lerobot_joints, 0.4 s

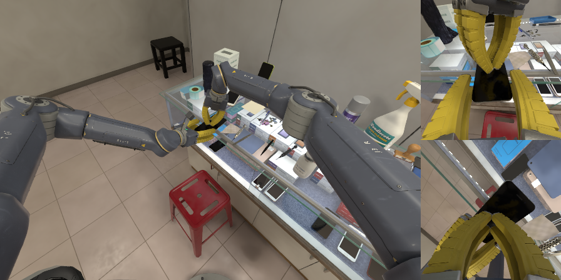R joints 80 -4 -90 43 -114 89 -163, 728 99 924, 0 21 -98, 3 -98 -21, 0. L joints 78 41 -116 105 -13 -41 -58, 692 118 916, 78 -50 -37, -54 -84 0, 75. Camera 99 11 1485, 68 9 -73, 14 -99 0
{"right_j1.pos": 80.5, "right_j2.pos": -3.6, "right_j3.pos": -90.3, "right_j4.pos": 43.2, "right_j5.pos": -114.4, "right_j6.pos": 89.0, "right_j7.pos": -162.6, "right_grip.pos": 0, "left_j1.pos": 78.0, "left_j2.pos": 40.7, "left_j3.pos": -116.3, "left_j4.pos": 104.6, "left_j5.pos": -12.5, "left_j6.pos": -41.1, "left_j7.pos": -58.5, "left_grip.pos": 68}

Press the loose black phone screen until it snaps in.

{"right_j1.pos": 78.5, "right_j2.pos": -4.1, "right_j3.pos": -88.7, "right_j4.pos": 41.8, "right_j5.pos": -116.6, "right_j6.pos": 88.4, "right_j7.pos": -163.3, "right_grip.pos": 0, "left_j1.pos": 78.0, "left_j2.pos": 40.7, "left_j3.pos": -116.2, "left_j4.pos": 104.5, "left_j5.pos": -12.6, "left_j6.pos": -41.0, "left_j7.pos": -58.4, "left_grip.pos": 54}
